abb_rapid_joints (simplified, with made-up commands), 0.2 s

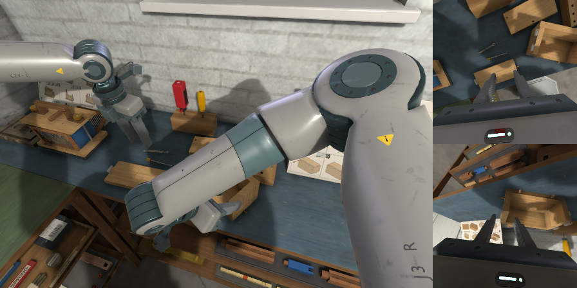R joints 106 -7 -114 118 73 -101 -26, 519 18 132, 61 -36 -71, 50 87 -1, 51. L joints 121 51 -121 108 -78 73 -139, 603 318 196, 12 -2 -99, -18 -98 0, 50. Torso joints 711. Base. Camera 226 -60 636, 67 24 -70, 30 -95 -4
T_ROB_R: MoveAbsJ [106.4,-6.6,-113.8,118.5,72.6,-100.6,-25.7], v10, fine, tool0;
T_ROB_R: g_MoveTo 50.5;
T_ROB_L: MoveAbsJ [121.2,51.0,-121.5,107.9,-78.5,72.9,-139.4], v10, fine, tool0;
T_ROB_L: g_MoveTo 49.6;
Set_torso [711.1];
Set_base [0.0,0.0,0.0];

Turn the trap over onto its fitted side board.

T_ROB_R: MoveAbsJ [106.2,-6.4,-114.1,118.3,72.2,-100.3,-25.8], v10, fine, tool0;
